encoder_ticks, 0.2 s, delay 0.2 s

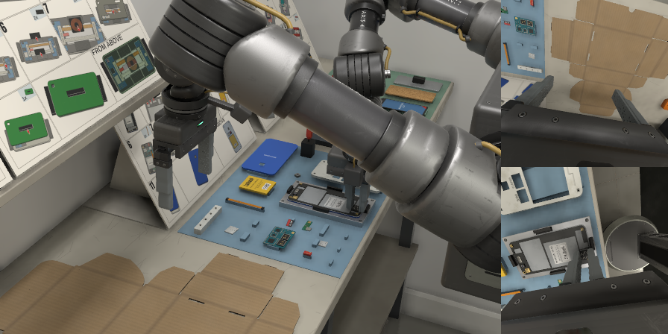R joints 102 19 -121 134 -71 -7 109, 367 -214 33, 0 -17 -99, -100 -4 0, 14. L joints 120 17 -114 96 -73 27 167, 538 147 215, 0 0 -100, 0 100 0, 110. Torso joints 702. Base. Camera 17 1048 823, 36 -79 -49, -90 -43 4
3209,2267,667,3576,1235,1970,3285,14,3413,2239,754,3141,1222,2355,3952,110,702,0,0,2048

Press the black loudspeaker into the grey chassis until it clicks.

3205,2266,666,3574,1235,1966,3283,0,3413,2239,754,3141,1222,2355,3952,110,702,0,0,2048
